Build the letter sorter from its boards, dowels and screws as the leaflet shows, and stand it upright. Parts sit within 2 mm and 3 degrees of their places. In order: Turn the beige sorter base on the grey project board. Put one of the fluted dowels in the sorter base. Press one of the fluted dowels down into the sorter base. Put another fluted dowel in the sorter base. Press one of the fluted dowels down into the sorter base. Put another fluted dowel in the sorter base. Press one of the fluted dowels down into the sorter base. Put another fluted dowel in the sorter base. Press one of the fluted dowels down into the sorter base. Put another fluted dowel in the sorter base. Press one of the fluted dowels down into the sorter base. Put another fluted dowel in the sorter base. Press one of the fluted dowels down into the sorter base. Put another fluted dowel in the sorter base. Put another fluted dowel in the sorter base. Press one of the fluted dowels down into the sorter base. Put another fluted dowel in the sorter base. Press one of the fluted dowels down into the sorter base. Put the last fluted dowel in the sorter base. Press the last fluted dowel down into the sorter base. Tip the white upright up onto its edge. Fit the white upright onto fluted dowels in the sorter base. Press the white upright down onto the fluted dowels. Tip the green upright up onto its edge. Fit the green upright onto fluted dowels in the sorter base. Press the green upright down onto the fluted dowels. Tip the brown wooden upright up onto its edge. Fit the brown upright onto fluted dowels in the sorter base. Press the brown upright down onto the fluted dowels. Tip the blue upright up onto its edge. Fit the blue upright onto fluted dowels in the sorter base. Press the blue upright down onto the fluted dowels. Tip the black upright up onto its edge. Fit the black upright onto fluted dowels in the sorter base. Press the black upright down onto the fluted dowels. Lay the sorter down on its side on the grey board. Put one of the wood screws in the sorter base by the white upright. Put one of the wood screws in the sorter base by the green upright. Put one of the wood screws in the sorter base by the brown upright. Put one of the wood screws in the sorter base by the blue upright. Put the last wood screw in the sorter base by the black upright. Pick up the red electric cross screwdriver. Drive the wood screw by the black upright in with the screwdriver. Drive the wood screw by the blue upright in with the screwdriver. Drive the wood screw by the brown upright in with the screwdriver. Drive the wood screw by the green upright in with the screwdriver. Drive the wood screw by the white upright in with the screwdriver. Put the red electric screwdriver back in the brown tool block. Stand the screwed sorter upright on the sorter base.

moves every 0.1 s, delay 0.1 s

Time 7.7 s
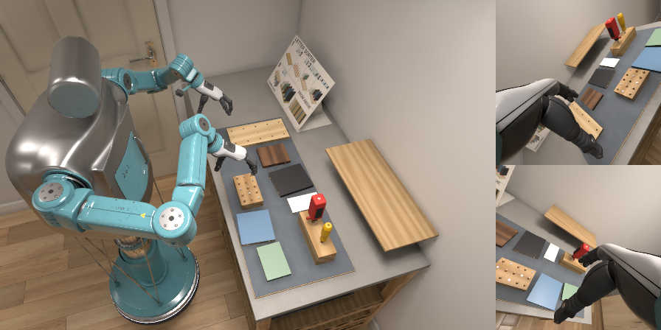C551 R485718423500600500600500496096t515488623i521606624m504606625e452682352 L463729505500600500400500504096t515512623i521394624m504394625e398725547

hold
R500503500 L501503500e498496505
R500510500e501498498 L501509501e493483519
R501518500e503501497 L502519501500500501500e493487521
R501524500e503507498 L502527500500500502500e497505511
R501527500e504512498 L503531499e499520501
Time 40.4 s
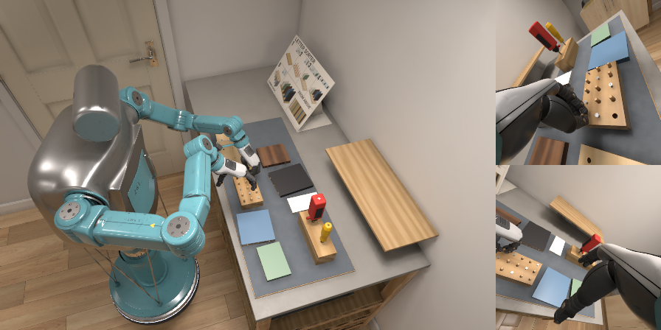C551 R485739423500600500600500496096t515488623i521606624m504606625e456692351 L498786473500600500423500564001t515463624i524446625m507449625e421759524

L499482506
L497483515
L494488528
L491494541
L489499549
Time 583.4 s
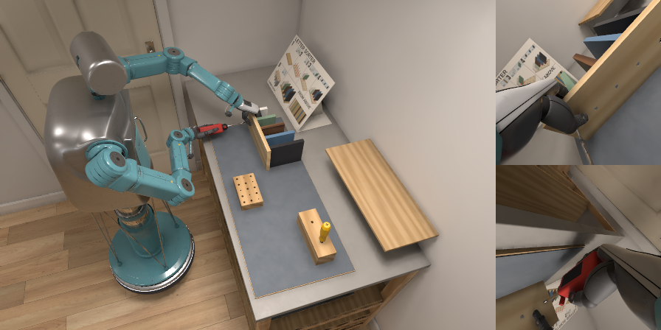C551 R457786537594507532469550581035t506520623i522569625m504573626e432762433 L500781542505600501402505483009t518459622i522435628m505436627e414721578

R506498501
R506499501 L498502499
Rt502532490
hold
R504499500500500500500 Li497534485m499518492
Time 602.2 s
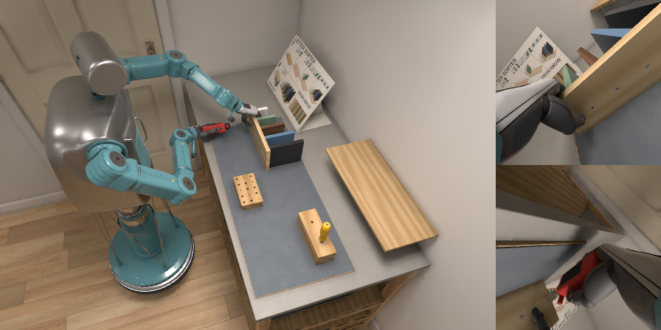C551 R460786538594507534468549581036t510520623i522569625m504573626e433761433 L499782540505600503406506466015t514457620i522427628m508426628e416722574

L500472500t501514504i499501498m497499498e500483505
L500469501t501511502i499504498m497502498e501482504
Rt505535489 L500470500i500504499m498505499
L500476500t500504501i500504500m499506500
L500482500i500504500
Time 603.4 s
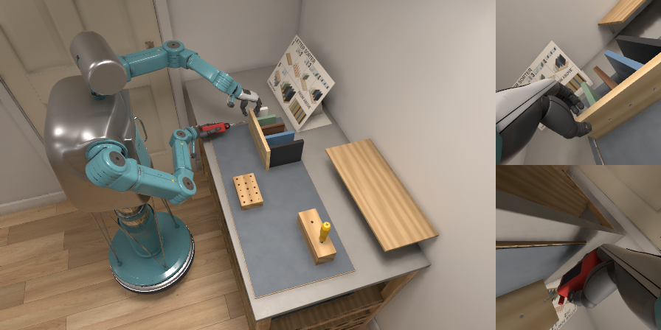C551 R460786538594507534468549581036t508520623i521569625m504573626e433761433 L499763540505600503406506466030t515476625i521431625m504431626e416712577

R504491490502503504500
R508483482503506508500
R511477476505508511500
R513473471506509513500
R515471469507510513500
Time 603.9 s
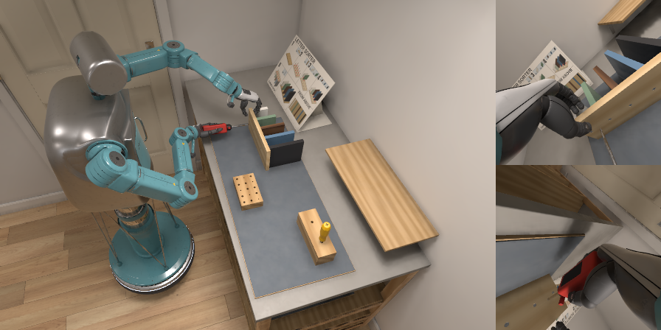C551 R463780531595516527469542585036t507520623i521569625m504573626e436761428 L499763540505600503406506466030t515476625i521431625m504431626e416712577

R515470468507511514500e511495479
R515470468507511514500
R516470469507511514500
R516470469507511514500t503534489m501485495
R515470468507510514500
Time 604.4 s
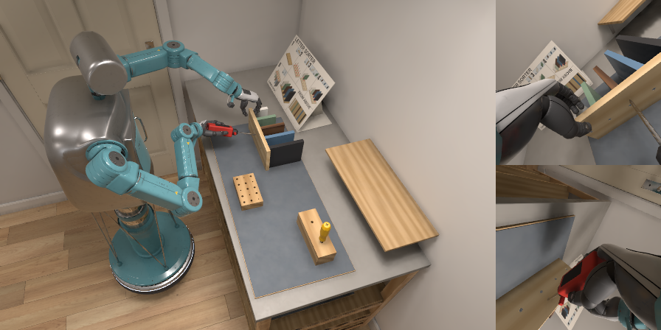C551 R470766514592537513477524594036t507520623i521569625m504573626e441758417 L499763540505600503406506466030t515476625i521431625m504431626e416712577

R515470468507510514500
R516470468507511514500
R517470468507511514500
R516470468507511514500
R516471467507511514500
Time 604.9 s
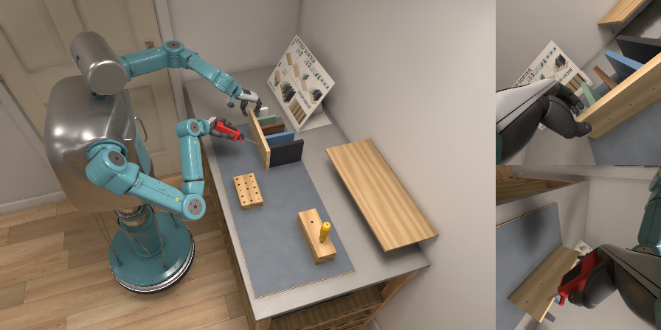C551 R478751496581559504491507599035t506520623i521569625m504573626e445754409 L499763540505600503406506466030t515476625i521431625m504431626e416712577

R515474468506511514500
R516479468505510514500
R515486468505510515500
R514492468505510515500
R513495468504510516500
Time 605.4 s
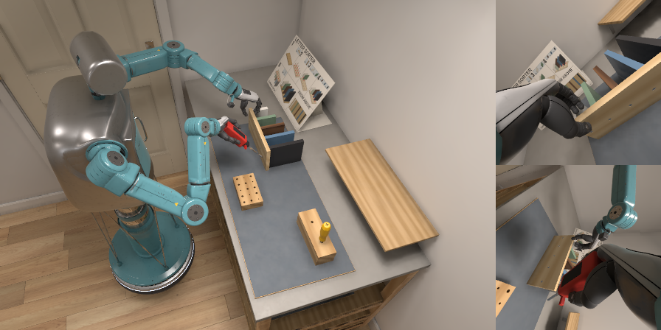C551 R486740479563578498509495599035t506520623i521569625m504573626e449749403 L499763540505600503406506466030t515476625i521431625m504431626e416712577

R513497468503510516500
R513498469503510515500
R513498468504509515500
R514498468504509516500
R514498468503510516500
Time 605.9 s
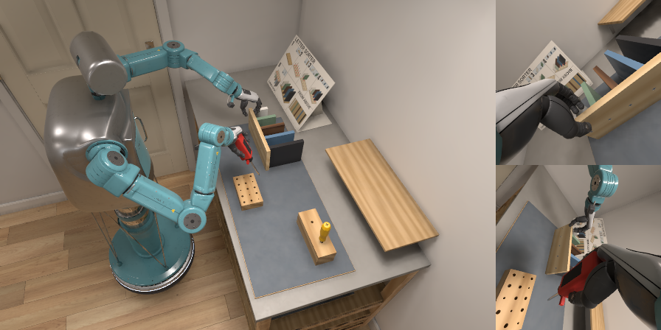C551 R491739462538593496528493596035t506520623i521569625m504573626e449747396 L499763540505600503406506466030t515476625i521431625m504431626e416712577

R513499468503510515500e501488480
R514499468504509515500e501486477
R516498468503510513500
R520499471502511511500e502487485
R528499476501513506500e504483486
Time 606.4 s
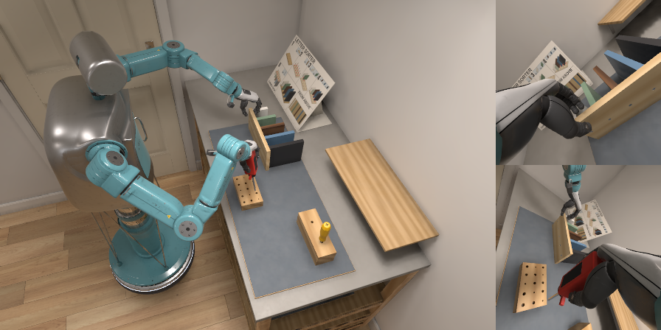C551 R498739445510600498545497589035t506520623i521569625m504573626e449741387 L499763540505600504406506466030t515476625i521431625m504431626e416712577

R536499479499515501500e506484492
R542499482498516497500
R545499484498517496500
R546499483499518496500
R546498480500518497500
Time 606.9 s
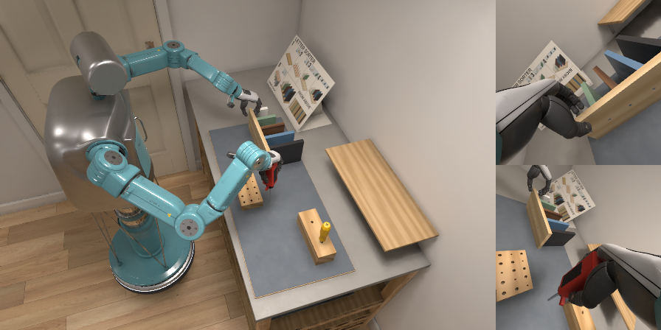C551 R517739434505600496568499574035t506520623i521569625m504573626e453734385 L499763540505600504406506466030t515476625i521431625m504431626e416712577

R546498477503518498500
R546499475505518498500e510488513
R545499473505517499500
R543499474505517499500
R539500477505515499500
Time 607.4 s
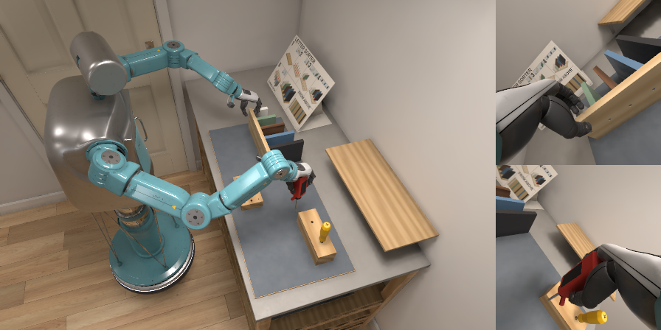C551 R541739421505600500588495548035t506520623i521569625m504573626e458726391 L499763540505600504406506466030t515476625i521431625m504431626e416712577

R532504482504512499500
R520508489502508499500
R510510494500505499500t503534490i500478493
R504509498
R502506500
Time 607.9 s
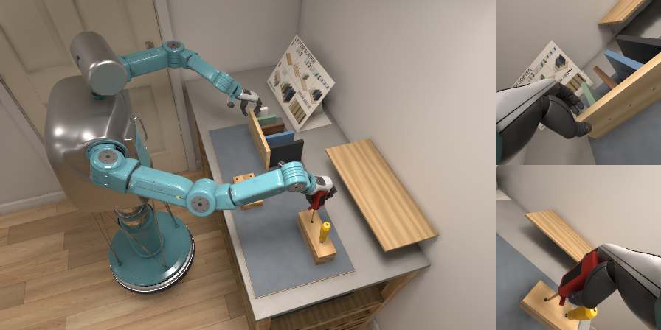C551 R555743413506600506595493530035t506520623i522569625m504573626e462718396 L499763540505600504406506466030t515476625i521431625m504431626e416712577

R501503501t503533490i498481493m500486495
R500500501t503531491i498482494
Rt503529492i498483495m500487496
hold
hold
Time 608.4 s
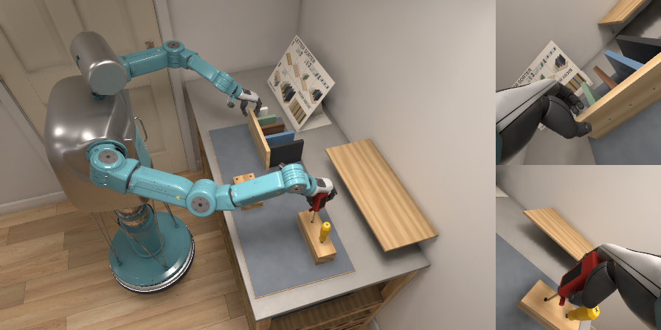C551 R556745413506600505595492529036t506520623i522569625m504573626e462719396 L499763540505600504406505466030t515476625i521431625m504431626e416712577

R499500500501499500500
R499502500502499500500
R500504500502500500500
R500505500
R500506500501500500500
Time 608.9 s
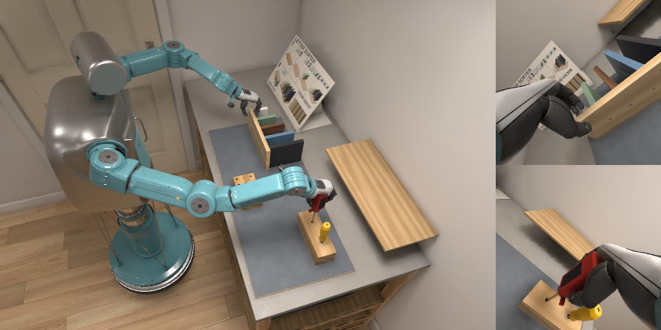C551 R556746413506600507595492530036t506520623i522569625m504573626e462719396 L499763540505600504406505466030t515476625i521431625m504431626e416712577

R500506500
R500506500
R499505501
R499504500
R500502500
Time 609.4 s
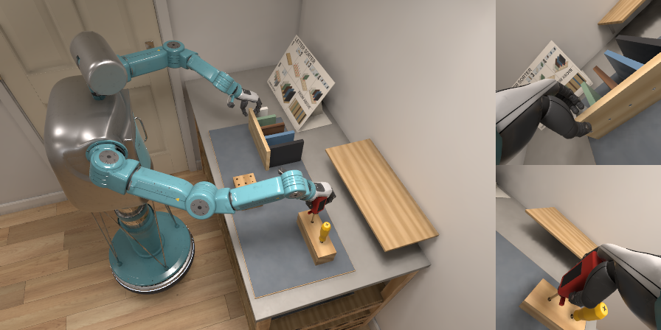C551 R556750413506599508595492530036t506520623i522569625m504573626e461721396 L499763540505600504406505466030t515476625i521431625m504431626e416712577

R500501500
hold
hold
hold
R500502500
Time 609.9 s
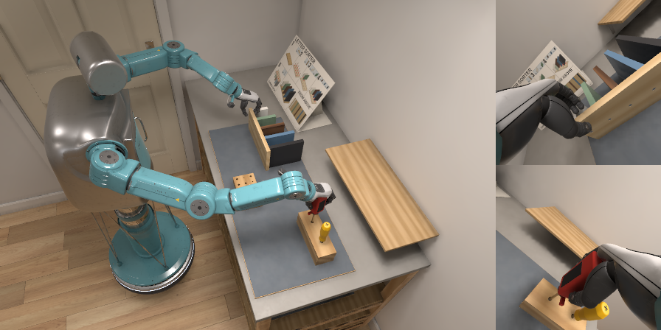C551 R556751413506599508595492530036t506520623i522569625m504573626e461722396 L499763540505600504406505466030t515476625i521431625m504431626e416712577

R500507500t503528493
R499512500
R499514500
R500515500
R500515500
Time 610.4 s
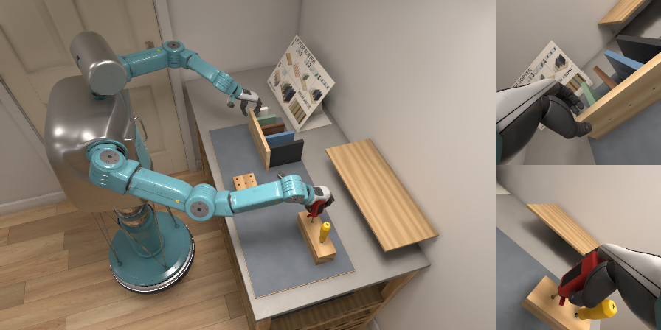C551 R556756413507599508595491530036t506520623i522569625m504573626e460724396 L499763540505600503406505466030t515476625i521431625m504431626e416712577

R499513500t504530492i498482494
R499509499
R499506500t504531491i499480493m500486495
R499504500t503524495i499485496m500489497
R500502500t501508499i500495499m500496499
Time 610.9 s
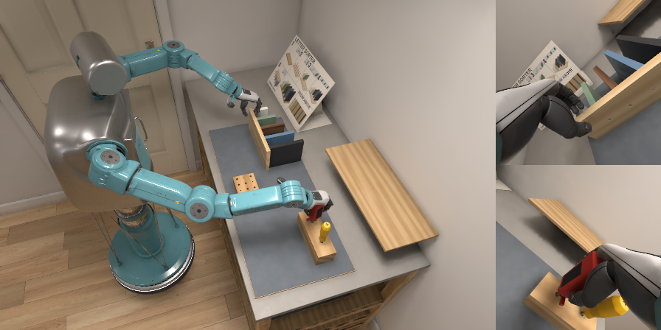C551 R556762413507599508595491530036t506520623i522569625m504573626e459727396 L499763540505600504406505466030t515476625i521431625m504431626e416712577

Rt500499500i499501500m500501500
Rt500499500i500501500m500501500
Rt499499500i500501500m500502500
Rt500498500i500502500m500502500
Rt501495500i500507500m500505500
Rt506490500i499513499m500509499
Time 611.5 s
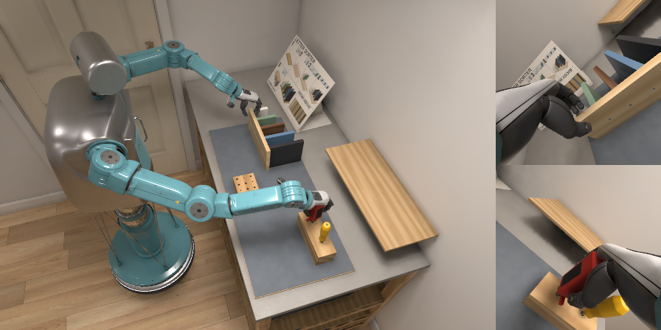C551 R556762413507599508595491530042t506517623i522572626m504576626e460727396 L499763540505600503406506466030t515476625i521431625m504431626e416712577

Rt509488500i499516499m500509499
Rt509490500i499510499m500505499
Rt504498500i500502500
Rt501503501i500498501
Rt499504501i500497501
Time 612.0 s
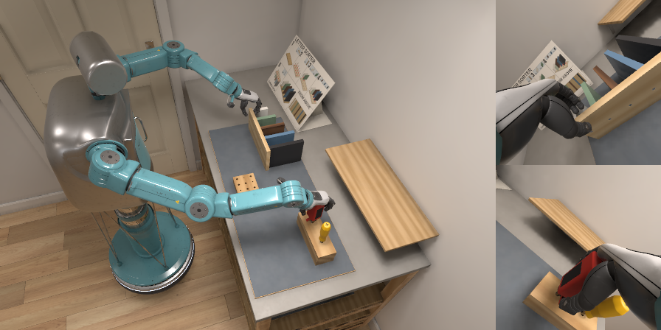C551 R556762413506599508595491530067t516504624i521588625m504585625e460726396 L499763540505600503406506466030t515476625i521431625m504431626e416712577

hold
R500500500i500499500
R500496500
R500490500t500505500i500498500m500498500
R500482500t500500499i500500499m501500500
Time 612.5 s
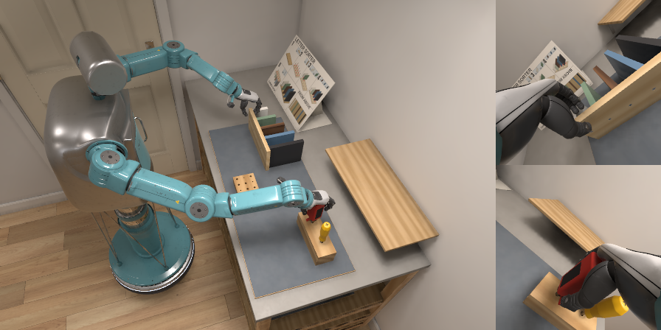C551 R556761413506599508595492530062t515508625i521585626m504585625e460726396 L499763540505600503406506466030t515476625i521431625m504431626e416712577

R500476500t500499500m500501500
R500473500i500501500m500501500
R500473500
R500473500
R500474500
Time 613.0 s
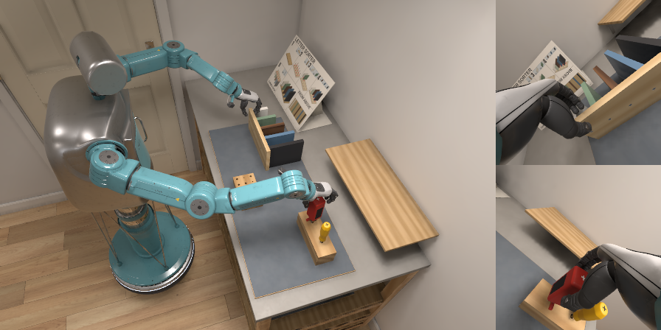C551 R556748413506599508595491530062t515508625i521585625m504585625e461721396 L499763540505600504406506466030t515476625i521431625m504431626e416712577

R500479500
R500486500
R500493500
hold
hold
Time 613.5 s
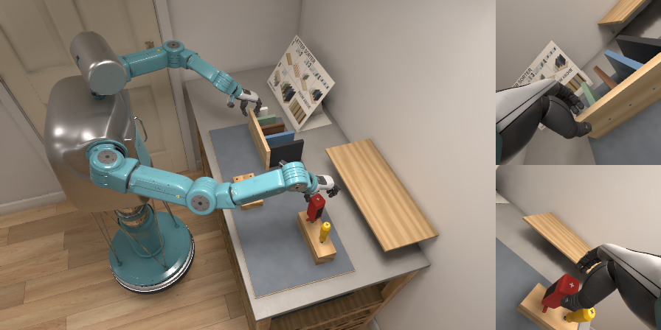C551 R556740413506599508595491530062t515508625i521585625m504585625e462716396 L499763540505600503406506466030t515476625i521431625m504431626e416712577

hold
R500493500 L500496500
R500485500 L500491500
R500475500 L500487500
R500469500 L500486500
R500472500 L500487500
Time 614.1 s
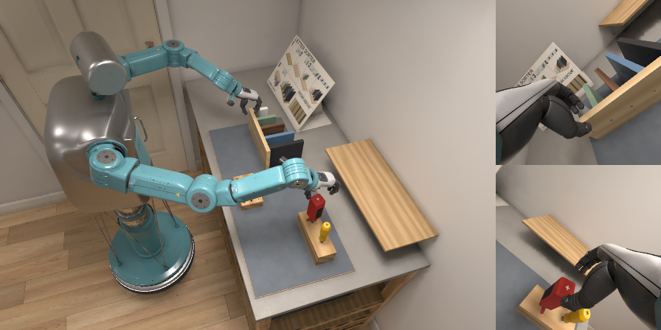C551 R556734413506599508595491530062t515508625i521585625m504585625e463712397 L499760540504600504406505466030t515476625i521431625m504431626e416711577

R500480500 L500489500
R500489500 L500494500
hold
hold
hold
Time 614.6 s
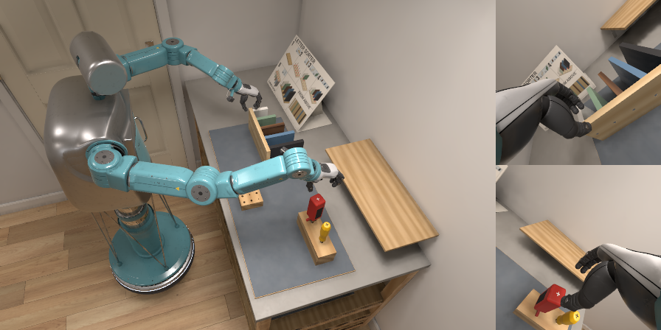C551 R556725413506599508595492530062t515508625i521585625m504585625e464705398 L499756540505600503406505466030t515476625i521431625m504431626e417709577

hold
B501500500
B509495500
B521488500
B534481500
B542476501
B543475501
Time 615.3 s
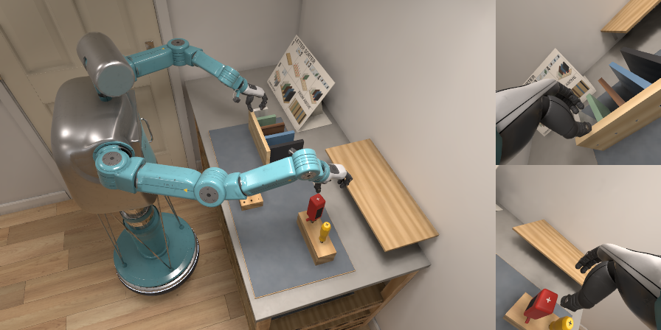C551 R564725411507599508595491530062t515508625i521585625m504585625e473706396 L508755538505600503406506466030t515476625i521431625m504431626e426709575

B538478501
B527485500
B512493500
hold
hold
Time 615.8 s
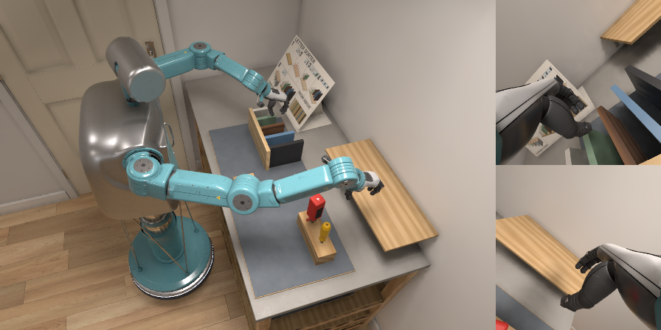C551 R585726405506599508595492530062t515508625i521585625m504585625e493705391 L529756533504600504406505466030t515476625i521431625m504431626e445709570

hold
hold
hold
hold
R496501505500497500500t500501500i500498500m500498500 L499500501500503500500t500501500i500498500m500499500
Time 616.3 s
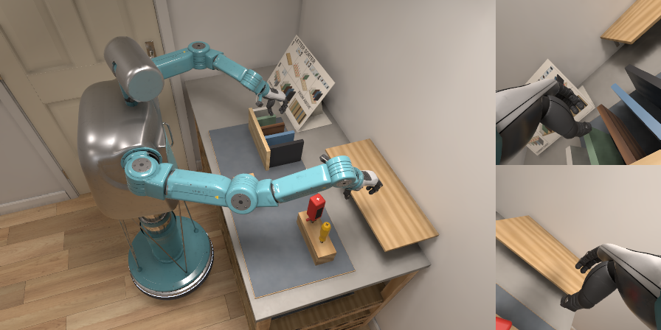C551 R584726406506599508595492530062t515508625i521585625m504585625e492706391 L527756533505600504406505466030t515476625i521431625m504431626e444709570

R493505512500494500500t500507500i500493500m500493500 L499500503500506500500t500503500i500496500m500497500
R488508521499490501500t500511500i500488500m500488500 L497500505499510501500i500497500
R483510529499486501500t500511500i500490500m500490500 L496500506499514501500
R480511535500483501500t500503500i500495500m500495500 L496500508499516501500
R479513537500482501500t500503500i500498500m500498500 L496501509499517501500
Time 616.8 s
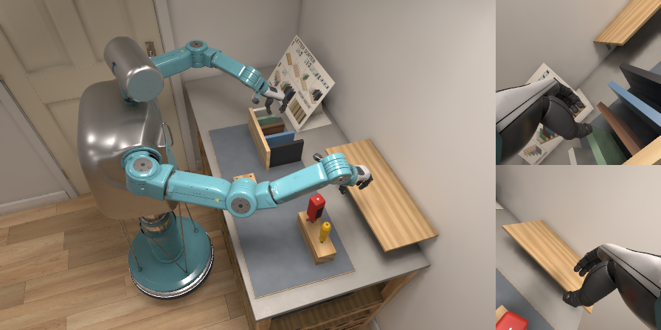C551 R579728414505600508590492543042t515518625i521574626m504575625e492712391 L526756535504600502402505479036t515478625i521428625m504428626e441709573

R478513538500481501500t500503499i500496499m500498499 L495501508499518502500
R477513538499481501500t501516497i500489498m500494499 L495501508499519502500
R478513538499482502500t500503500i500498500m500499500 L495500508499518501500
R478513538499482502500t500497501i500504501m500501501 L495500509499518501500
R478513538500481502500 L496500509499518501500
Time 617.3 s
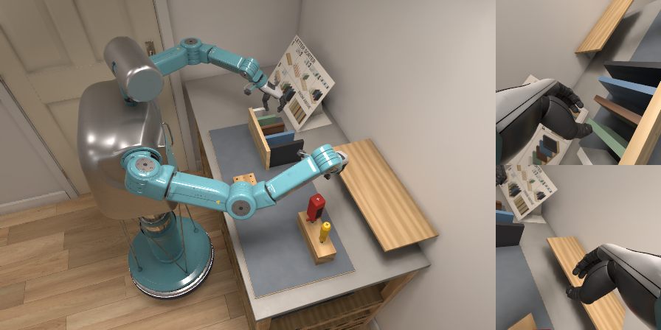C551 R567735434501600507571495570025t515528623i521566624m504570625e491721396 L524756539502600500401502512036t515479625i521428625m504428626e435709579

R478513537500481501500 L496501509499518502500
R478513537500482501500m500501500 L495501508499519502500
R478513538499482501500 L495501508499519501500e497500502
R478513538499482501500 L496500508499518501500
R478513538499481501500 L496500509500518501500
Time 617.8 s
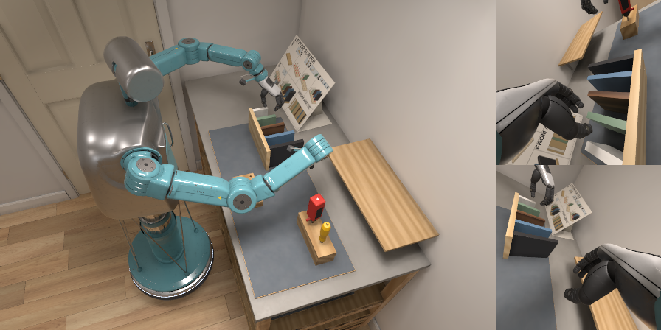C551 R555742454497600505543497590036t515522625i521572625m504572626e490725404 L521756543499600498410500544036t515479625i521428625m504428626e433710581

R478513538500481502500 L495501508500518501500
R478512538500482502500 L495500508499518501500
R478512538499482501500 L496500508499519502500
R478513537499482501500 L496501507499519502500
R478513537499482501500 L496501507499518501500
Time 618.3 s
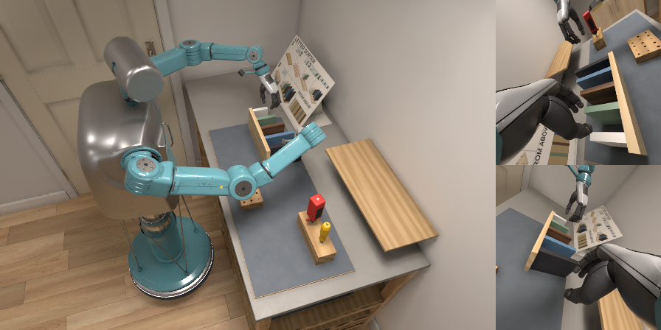C551 R544749474493600502511499599036t515521625i521572625m504572626e489725417 L519756548496600497430500571036t515479625i521428625m504428626e435712579

R478513537500482501500 L495500508500518501500
R479513535500483501500 L495500508500518502500
R482514531500485501500e495481526 L496500508499518502500
R487515522499489500500e496484519 L496502507499517501500
R492514512500494500500e497491512 L496504506500515501500
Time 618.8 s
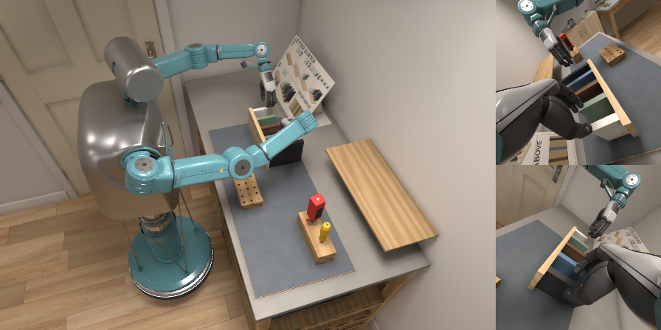C551 R532756493491600499479500598036t515521625i521572625m504572626e487718432 L516756552493600497457500590036t515479625i521428625m504428626e442712572

R496511505500497500500e497497505 L497508504501510501500
R499508501e499500501 L498510502500506501500
L498511501500503500500
L499508500
R500500500
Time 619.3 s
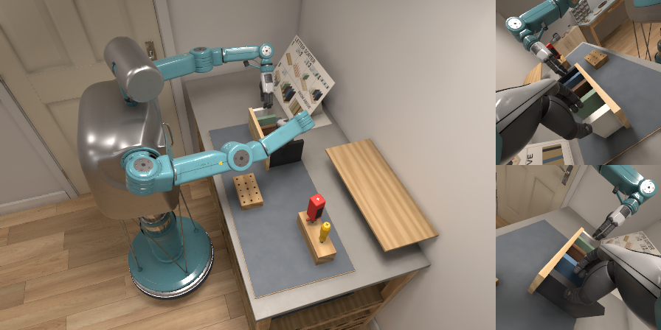C551 R530761496492600497473500596036t515521625i521572625m504572626e486716435 L515761554492600497473501596036t515479625i521428625m504428626e447712566

hold
hold
R500503500 L500504501
R500507500 L500507501500500501500
R500512500 L500512500
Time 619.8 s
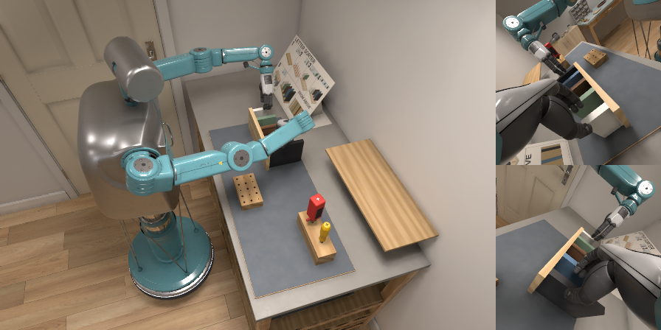C551 R530762496492600497473500596036t515521625i521572625m504572626e486716435 L514762554492600497473500596036t515479625i521428625m504428626e446713567

R501516500501501500500 L500515499
R500517500e500503499 L500517500501500500500
R499517499500500500500e500501499 L499516500
R499513499e500501500 L499513499
R499510500e500503500 L499509500
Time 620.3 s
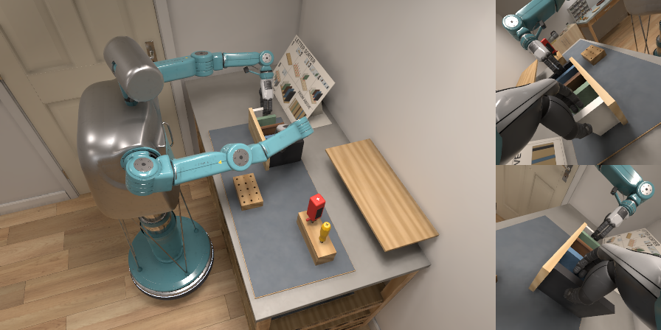C551 R530769496492600498474500596036t515521625i521572625m504572626e486717436 L514770554491600498473500596036t515479625i521428625m504428626e447716565

R500505500e500502500 L500505500
hold
hold
Rt500504500i500497500m500497500 Lt501495500i500502500m500504500
Rt500506500i500495500m500495500 Lt501493500i500504500m500506500
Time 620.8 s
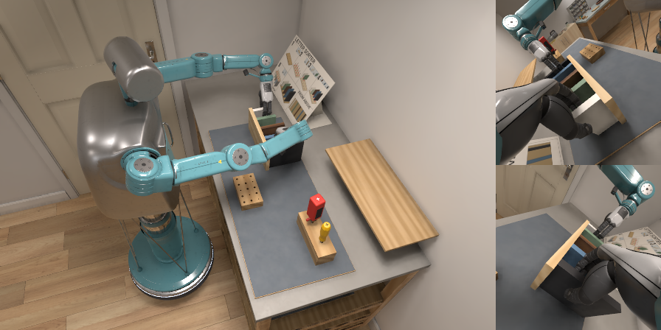C551 R530772496492600498474500596036t515521625i521572625m504572626e485718436 L514772554491600498473499596036t515479625i521428625m504428626e447717564

Rt500506500i500494500m500495500 Li500504500
Rt500505500i500494500m500495500 Lt500494499i500504500m500506499
Rt500505500i500494500m500495500 Lt500495500i500504500m500506500
Rt500505500i500494500m500494500 Li500504500m500505500
Rt500505500i500494500m500494500 Lt500497500i500505500m500505500
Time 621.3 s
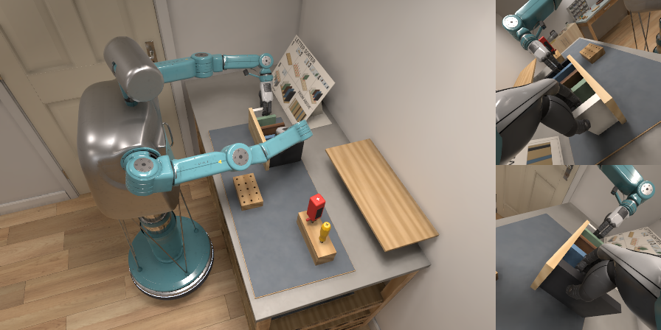C551 R530772496491600498474500596020t515529625i521564626m504565626e485718436 L514772554491600498473499596020t515470624i521434625m504437625e447717564

Rt500505500i500499500m500494500 Lt500495500i500505500m500500499
Rt500501499i500497499m500499499 Li500505500
Rt501508497i500492497m500497498 Lt500499500i500501500m500502500
Rt501516495i499487496m500494497 Lt500493497i500505498m500506499
Rt502520492i499484494m500492496 Lt501485494i499510496m500508497
Rt502519493 Lt502480492i499513495m500509496
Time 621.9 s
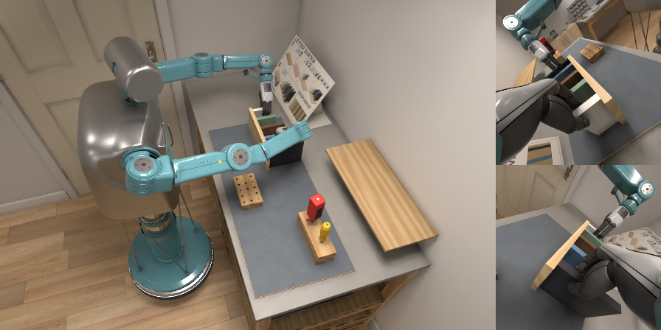C551 R530772496491600498473500596011t515535624i521560626m504561625e485718436 L514772554491600498473500596012t516466624i521439625m504439626e447717564

hold
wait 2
R499498499500500499500 L498498500500499499500
R497496498500500497500 L496497499500499497500
R494495497501500496500 L493495498501500496500
R491494496502500495500 L490494497502500495500
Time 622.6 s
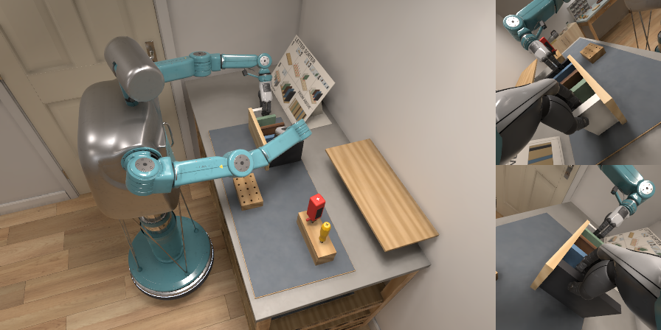C551 R529772496494600498473500596011t515535624i521560626m504561625e486721432 L513772553494600498473500596011t515465624i521439625m504439625e445718568

R489493496502500494500 L488494497502500494500e476499525
R487494495502500493500 L486494497501500493500
R483494494503500490500 L483495496502500490500
R480495494504500487500 L480496495503500487500
R478496493504500485500 L477497494504500485500
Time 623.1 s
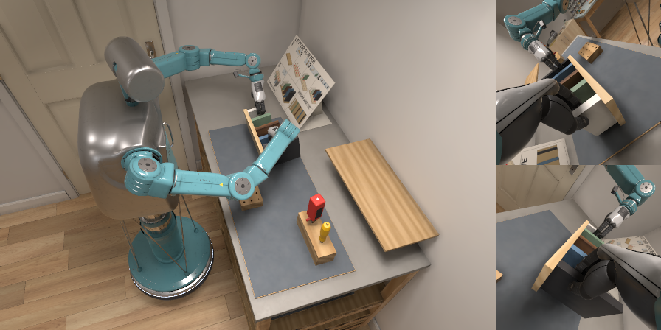C551 R523769494509600502474500596011t515535624i521560626m504561625e487732416 L507769552508600503473500596011t515465624i521439625m503439625e432719580

R478497493504500485500 L477498494504500484500
R477499493505499484500 L476500494505500483500
R476501493505499483500 L476502494505500483500
R475503492505500482500 L475504494505500483500
R476505493505500482500 L475506494505500482500
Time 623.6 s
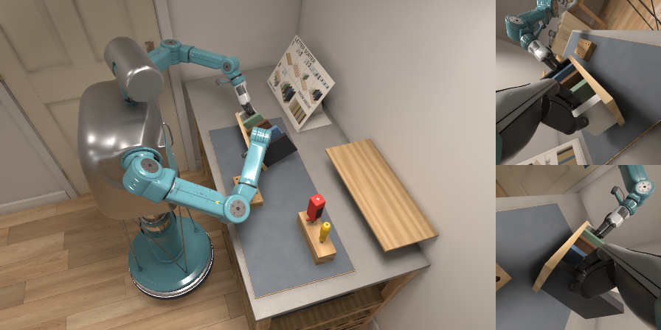C551 R513768491538592511473500596011t515535624i521560626m504561625e483741399 L497768549538592511472500596011t515465624i521439625m503439625e410719591

R476506493505500482500 L476508494505501482500
R477508493505500482500 L477509495505501482500
R478509493505500482500 L477511495505500482500
R478510494504499482500 L478511495505500483500
R481510494504500484500 L481511495505500485500
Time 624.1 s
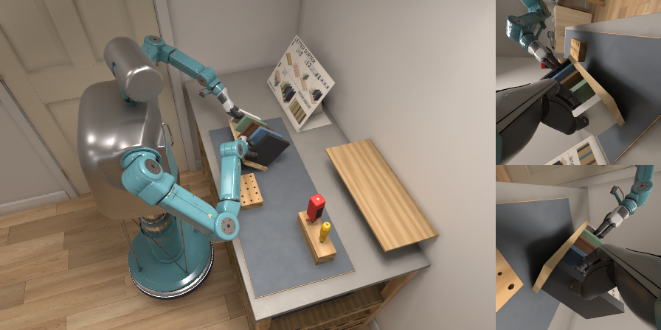C551 R502771488566573518474500596011t515535624i521560626m504561625e474751388 L485770546566572519473500596011t515465624i521439625m503439625e391717595

R484509495504500485500 L485511496504500486500
R485510496504500487500 L485512496503500487500
R484511495503500490500 L484513495503501490500
R484513495502500492500 L484515495503500492500
R485513496502500493500 L486515496502500493500
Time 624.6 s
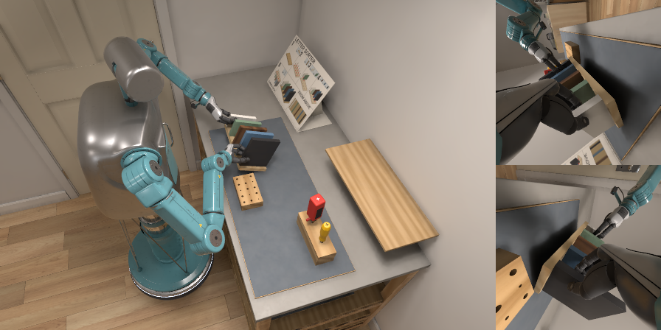C551 R493776485581554522474500596011t516535624i521560626m504561625e462760382 L477775543581554522473500596011t515465624i521440625m504439625e379720594

R486513496502500494500t501519493m501494498 L487515496501500494500
R489512497502500495500 L490514496501500495500
R491511498501500496500 L492512497501500496500
R493509498501500496500 L494510498501500497500
R495506498501500497500 L496509499501500497500
